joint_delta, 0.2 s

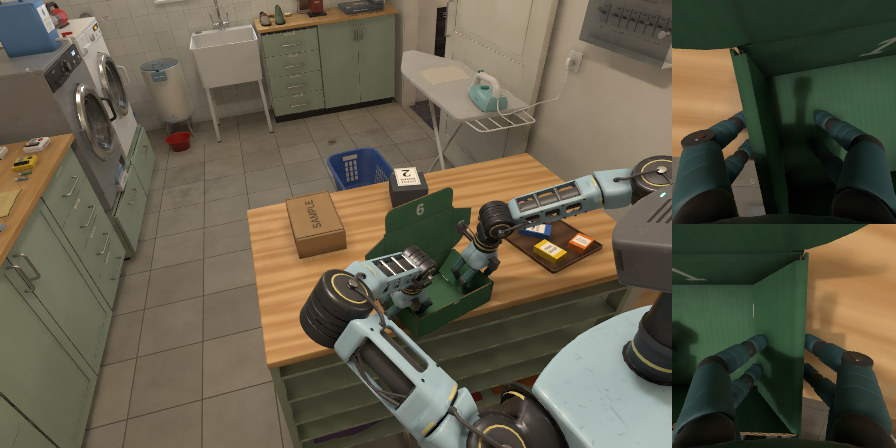R joints 113 30 -122 100 -83 61 -30, 513 -107 935, 20 4 -98, 9 -100 -2, 33, tips 19 -24 131, 19 25 131, -19 25 131, -19 -32 131. L joints 114 26 -127 102 -90 53 -22, 516 92 912, 29 -5 -96, -11 -99 2, 62, tips 19 39 131, 19 -39 131, -19 -39 131, -19 39 131. Torso joints 685. Base. Camera -93 470 1756, 74 -27 -62, -40 -91 -8

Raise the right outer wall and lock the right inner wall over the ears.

R485458488462504532504499t500501500i500497499m500495499r500504499 L494485492496488502512501t500500500i500499500m500500500r500510501 T499 B500500500
